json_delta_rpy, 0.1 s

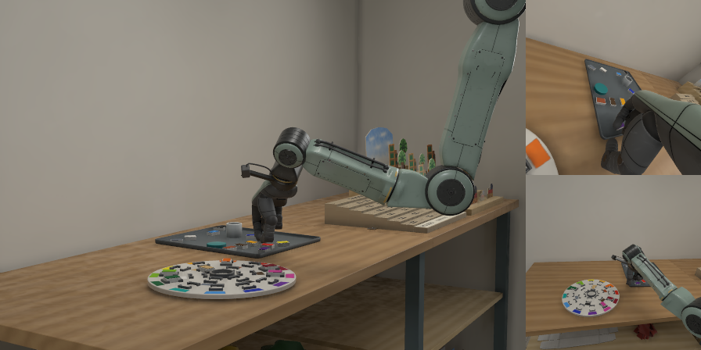R 562 155 38, 5 6 -100, 75 -66 -1, 11, tips 22 35 128, 23 78 131, 8 52 90, -13 49 80. Base. Camera -444 1566 364, 58 -81 -10, -82 -58 0

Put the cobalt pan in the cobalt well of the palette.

{"arm": {"position": {"x": 15.2, "y": -17.7, "z": -0.6}, "rotation": {"roll": -0.5, "pitch": 0.2, "yaw": -1.7}}}
